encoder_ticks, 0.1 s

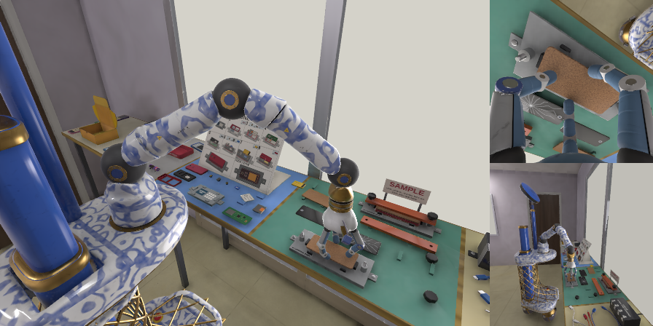R joints 52 55 -15 75 13 47 -156, 336 -518 43, -1 -9 -100, 5 99 -9, 56, tips 0 -32 145, 35 14 147, -35 15 146. Torso joints 544. Base. Camera -240 -610 623, 71 51 -48, 57 -82 -3
2636,2676,1875,2905,2198,2578,275,56,0,-32,145,35,14,147,-35,15,146,544,0,0,2048

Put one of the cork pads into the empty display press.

2639,2684,1877,2900,2199,2580,275,40,0,-32,145,24,13,144,-23,14,144,544,0,0,2048
